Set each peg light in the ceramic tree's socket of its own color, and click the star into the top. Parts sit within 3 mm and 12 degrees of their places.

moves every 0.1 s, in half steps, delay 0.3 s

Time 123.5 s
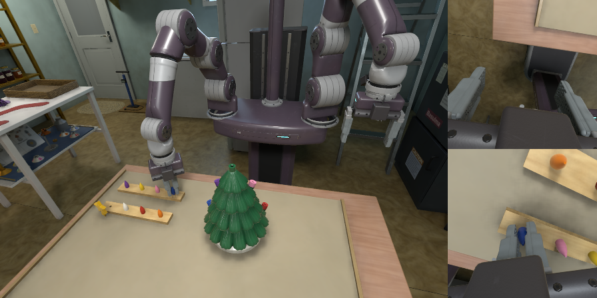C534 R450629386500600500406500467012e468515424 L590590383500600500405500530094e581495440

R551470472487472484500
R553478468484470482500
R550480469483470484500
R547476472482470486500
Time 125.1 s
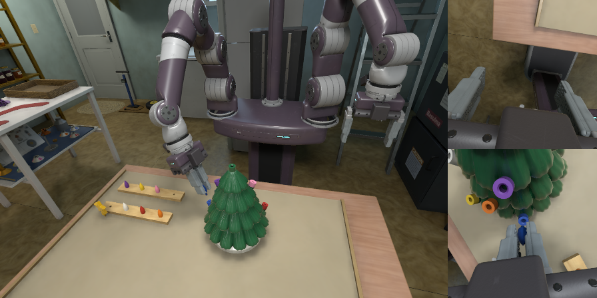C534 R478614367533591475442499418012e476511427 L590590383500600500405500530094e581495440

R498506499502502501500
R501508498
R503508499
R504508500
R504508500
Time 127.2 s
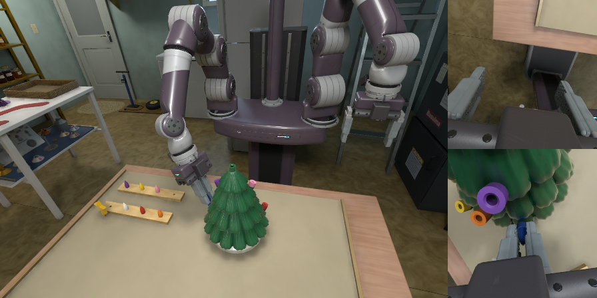C534 R480621365533591476441500419012e476515422 L590590383500600500405500530094e581495440

hold
hold
hold
R497492503
R491476507
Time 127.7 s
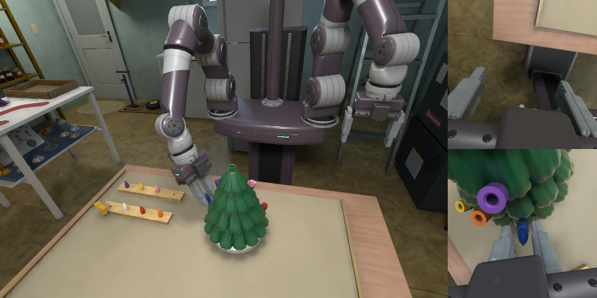C534 R481621365533591476441500419029e476515422 L590590383500600500405500530094e581495440

R485460511
R478454517 L501498503
R466462525504504502500
R444478535507508503500
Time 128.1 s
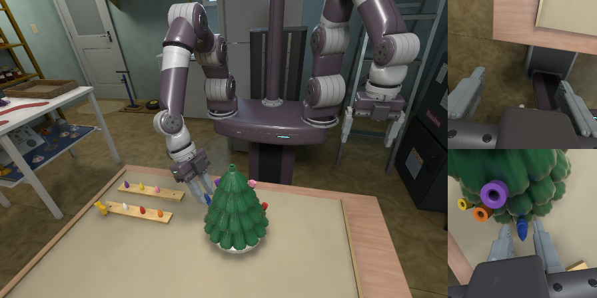C534 R479618366533591476441500419029e475514424 L590590383500600500405500530094e581495440

R424492542510512507500
R409504546514516508500
R403514550515520511500
R401520549517522511500
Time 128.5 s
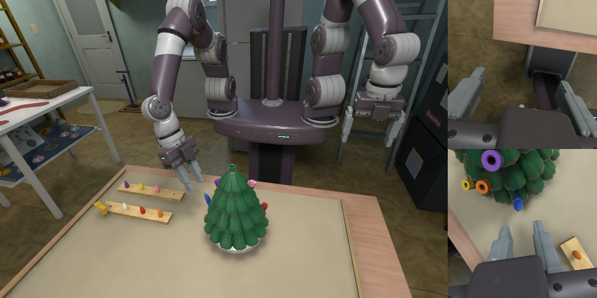C534 R470611372531592477438501421029e474509430 L590590383499600500405499530094e581495440

R400522547518524514500
R397522543517524516500
R394520540517524516500
R393514533515522515500
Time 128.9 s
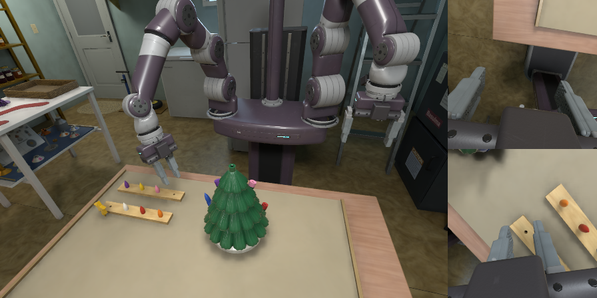C534 R448615383521597485426505433029e465510433 L590590383499600500405500530094e581495440

R394510531513522516500
R395508534513522516500
R401508534511518515500
R413514531508514512500
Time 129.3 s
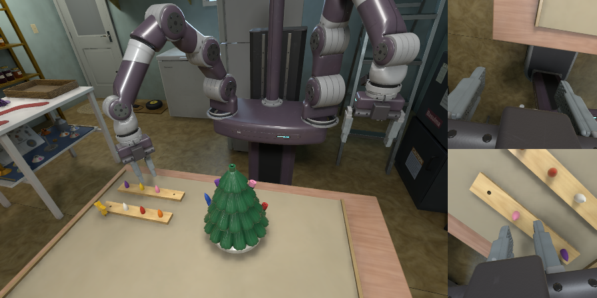C534 R426618391510599493416505447029e456514433 L590590383499600500405500530094e581495440

R435520525505512509500
R463522515
R486520507502504505500
hold
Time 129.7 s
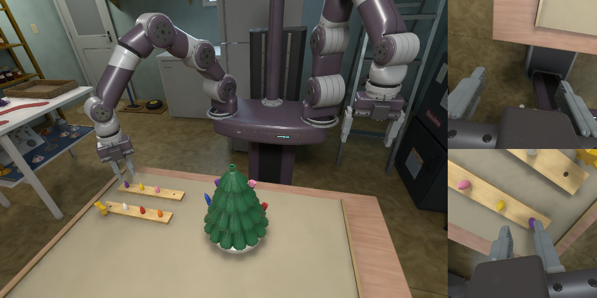C534 R408621397502600499410501456029e448519433 L590590383500600500405500530094e581495440

R502502501
hold
hold
R502512501
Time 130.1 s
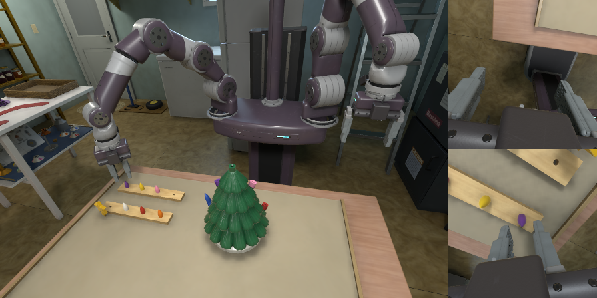C534 R406624398500600500409500458029e447521432 L590590383500600500405500530094e581495440

R503526499
R503534499
R502532501498500499500
R501524503
R501516503500500500500
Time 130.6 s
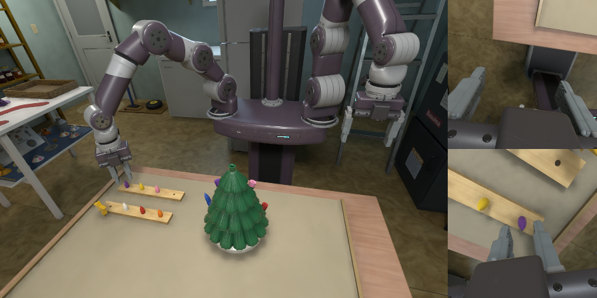C534 R407627398500600500409500458029e446522431 L590590383500600500405500530094e581495440

hold
R502500501
hold
R502498501500500500470
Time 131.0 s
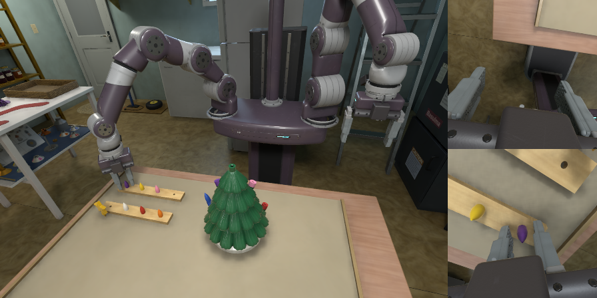C534 R407633398501600500409500458029e444525430 L590590383500600500405500530094e581495440

hold
hold
hold
hold
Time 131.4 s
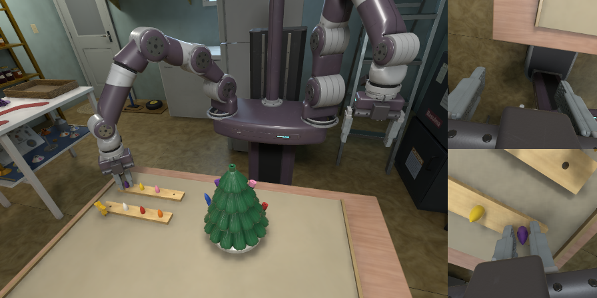C534 R407633398501600500409501458013e444526430 L590590383500600500405500530094e581495440

hold
hold
hold
R503498503
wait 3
R502478501
R504458500
R517444496498498499500
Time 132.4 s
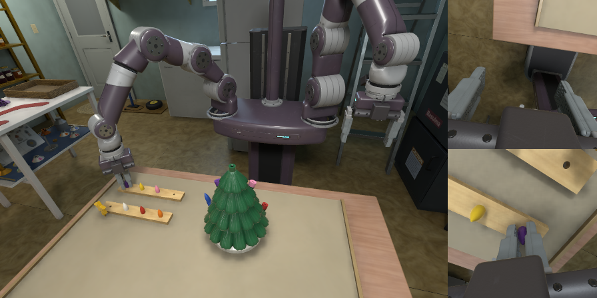C534 R407633398501600500409500458012e444526430 L590590383500600500405500530094e581495440

R533442490497496497500
R556442480494492493500
R578442470493490491500
R590448467491488490500
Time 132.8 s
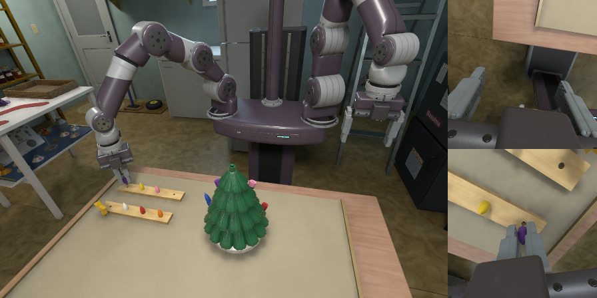C534 R408626397501600499410500457012e447521432 L590590383500600500405500530094e581495440

R597454465489486489500
R598460463488486488500
R599462462488486486500
R598462463488486486500
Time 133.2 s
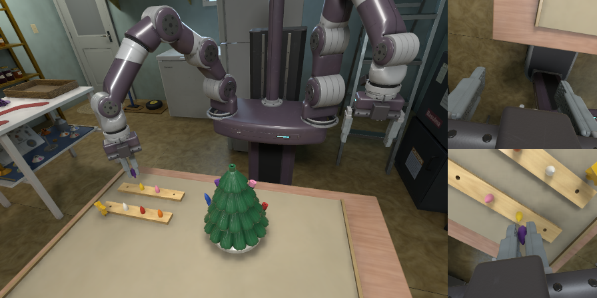C534 R425613390506600494413502450012e459511434 L590590383500600500405500530094e581495440

R598462463486484487500
R600460464486484487500
R600458464486484487500
R597456465485486489500
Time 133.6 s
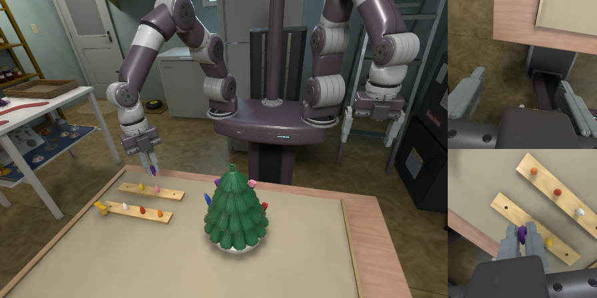C534 R445605382515598486419504442012e469507436 L590590383500600500405500530094e581495440

R595452466485486489500
R595452466487486490500
R592454467488488493500
R580468471490490493500
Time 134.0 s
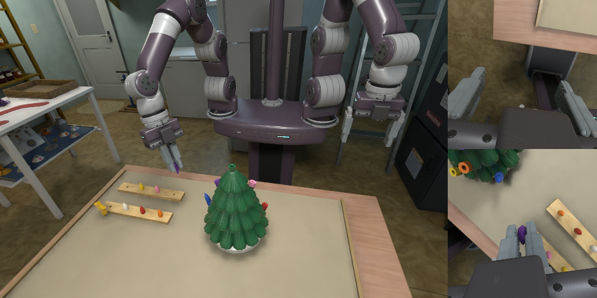C534 R465597373523595478426502433012e477503439 L590590383500600500405500530094e581495440

R565482475492492494500
R541502480
R521514487
R509512495
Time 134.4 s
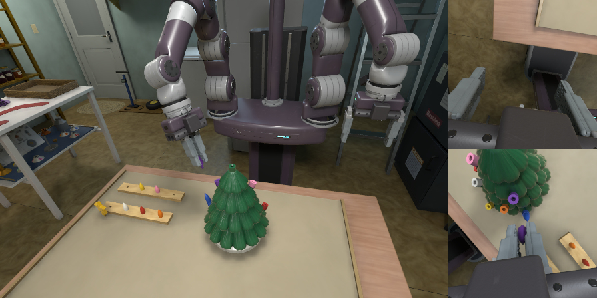C534 R480589367528592474431500428012e482502440 L590590383500600500405500530094e581495440

hold
hold
hold
hold
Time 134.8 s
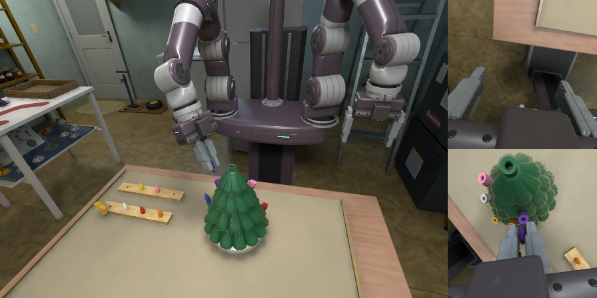C534 R486591364530591472432500427012e483503438 L590590383500600500405500530094e581495440

hold
R497498501
hold
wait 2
R502502501
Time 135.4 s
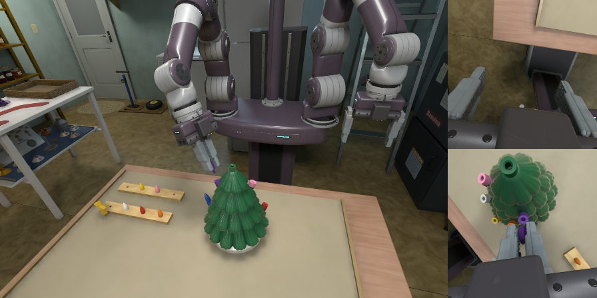C534 R486591364530591472432500427012e483503438 L590590383500600500405500530094e581495440

R503506499
R503508499
R503508499
R503508499
R503508499
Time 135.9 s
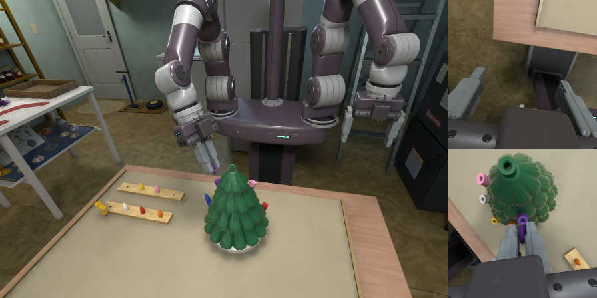C534 R486592363530591472432500427012e483503437 L590590383500600500405500530094e581495440

R503508499
R503508499
R503510499
R503510499
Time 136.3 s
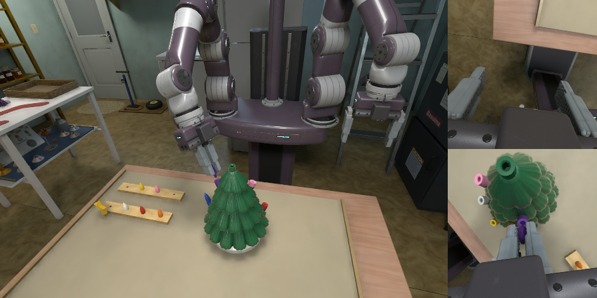C534 R487594363530591472432500427012e483504436 L590590383500600500405500530094e581495440

R503508499
R504508500
R504508500
R503510499
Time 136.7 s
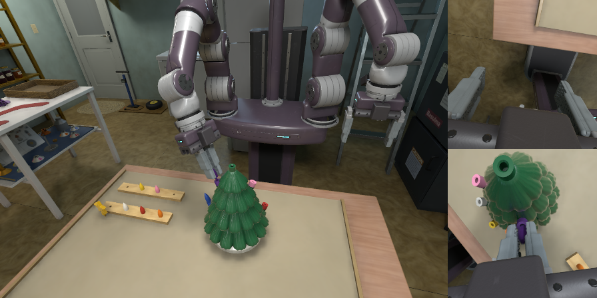C534 R487596362530591472432500427012e483504435 L590590383500600500405500530094e581495440

R503506499
hold
hold
R499498502
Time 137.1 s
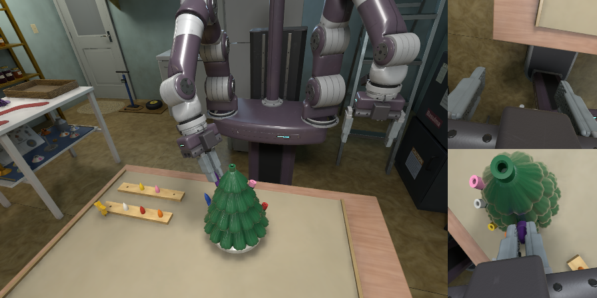C534 R488598362530591472432500427012e483505433 L590590383500600500405500530094e581495440

hold
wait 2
R499498502500500500518
hold
hold
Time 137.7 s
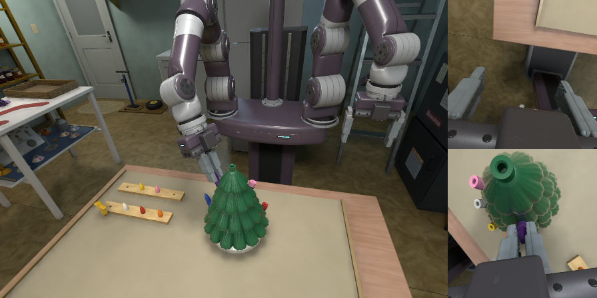C534 R488598362530591472432500427012e483505433 L590590383500600500405500530094e581495440

hold
R498492504
R494476508
R486462513
R478456517
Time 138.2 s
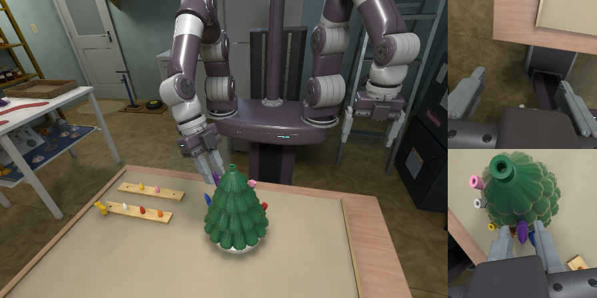C534 R488598362530591473432500427030e483505434 L590590383500600500405500530094e581495440

R467466516504504502500
R449492513509508504500
R431522510514514508500
R418546504519518512500
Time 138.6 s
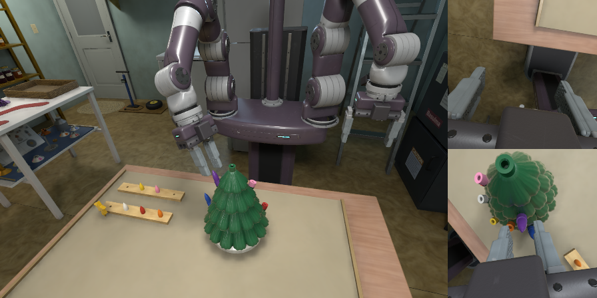C534 R485592364530591472432500427030e483503438 L590590383499600500405500530094e581495440

R415564501522522514500
R417572495522524516500
R420574494520526519500
R419574492520526519500
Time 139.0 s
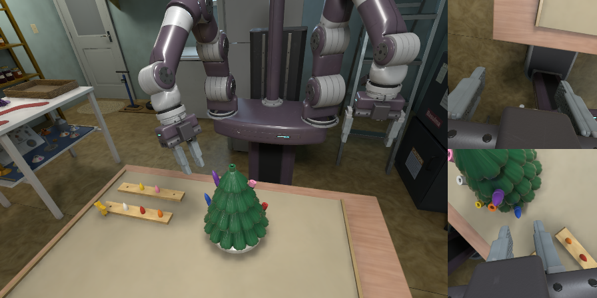C534 R470596366522596480424504435030e477506432 L590590383499600500405500530094e581495440

R421572492518522519500
R431566495515518517500
R450556496510514513500
R472542499505510509500
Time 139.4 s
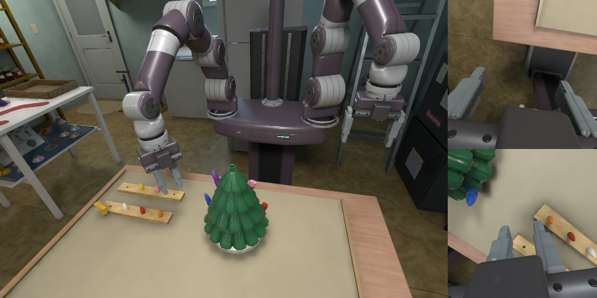C534 R455610365510599492415504448030e472514423 L590590383499600500405500530094e581495440

R489528500
R497514501
hold
hold
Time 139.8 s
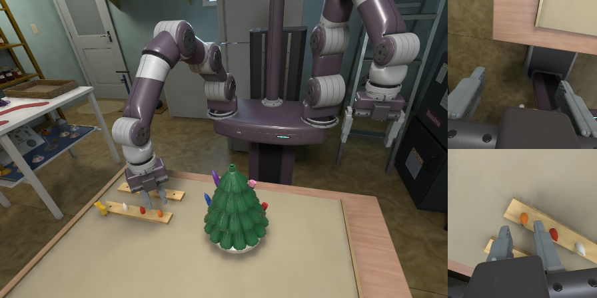C534 R444623364502600500409501458030e466523415 L590590383500600500405500530094e581495441

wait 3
R502498501
hold
hold
R503510503
R503526503
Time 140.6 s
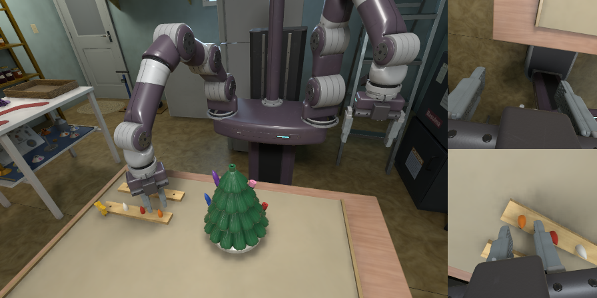C534 R444624364501600500409501458030e466524415 L590590383500600500405500530094e581495440

R501534503
R499532502
R501524503
R501516503
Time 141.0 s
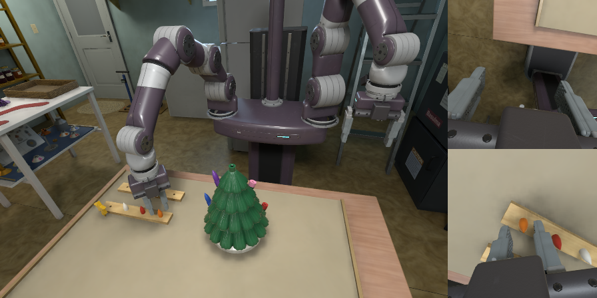C534 R444628364501600500409501458030e466525414 L590590383500600500405500530094e581495440

hold
hold
hold
R500498500500500500470
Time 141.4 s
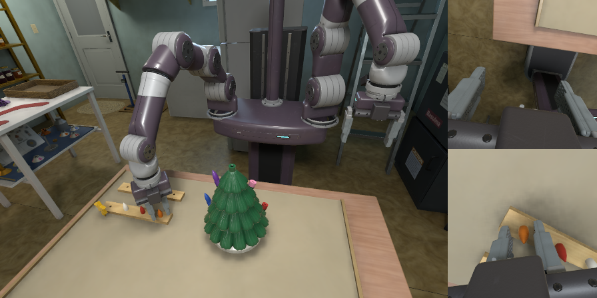C534 R444633365501600500409501458030e465528412 L590590383500600500405500530094e581495441

hold
hold
hold
hold
hold
